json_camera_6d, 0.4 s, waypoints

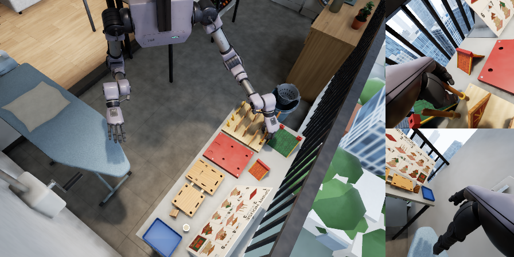R -365 25 1275, -5 82 57, 34 55 -76, 96, tips 15 -12 123, 26 105 124, 5 106 125, -16 106 122, -40 102 103. L 430 37 1494, -6 52 85, -42 -79 45, 21, tips 15 -29 124, 22 -65 125, 5 -65 125, -11 -40 66, -27 -38 60. Base. Camera 1381, 6 -52 -85
{"right": {"position": [-0.365, 0.025, 1.275], "rotation": [0.938, -0.156, 0.311, 0.344, 0.548, -0.763], "gripper": 0.096, "thumb": [0.015, -0.012, 0.123], "index": [0.026, 0.105, 0.124], "middle": [0.005, 0.106, 0.125], "ring": [-0.016, 0.106, 0.122], "little": [-0.040, 0.102, 0.103]}, "left": {"position": [0.430, 0.037, 1.494], "rotation": [-0.906, 0.331, -0.264, -0.419, -0.789, 0.450], "gripper": 0.021, "thumb": [0.015, -0.029, 0.124], "index": [0.022, -0.065, 0.125], "middle": [0.005, -0.065, 0.125], "ring": [-0.011, -0.040, 0.066], "little": [-0.027, -0.038, 0.060]}, "base": [0.000, 0.000, 0.000]}

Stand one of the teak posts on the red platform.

{"right": {"position": [-0.365, 0.025, 1.275], "rotation": [0.938, -0.156, 0.310, 0.344, 0.548, -0.762], "gripper": 0.096, "thumb": [0.015, -0.012, 0.123], "index": [0.026, 0.105, 0.124], "middle": [0.005, 0.106, 0.125], "ring": [-0.016, 0.106, 0.122], "little": [-0.040, 0.102, 0.103]}, "left": {"position": [0.430, 0.037, 1.494], "rotation": [-0.906, 0.331, -0.264, -0.419, -0.789, 0.450], "gripper": 0.012, "thumb": [0.016, -0.034, 0.124], "index": [0.022, -0.062, 0.125], "middle": [0.005, -0.061, 0.125], "ring": [-0.011, -0.040, 0.067], "little": [-0.027, -0.038, 0.060]}, "base": [0.000, 0.000, 0.000]}
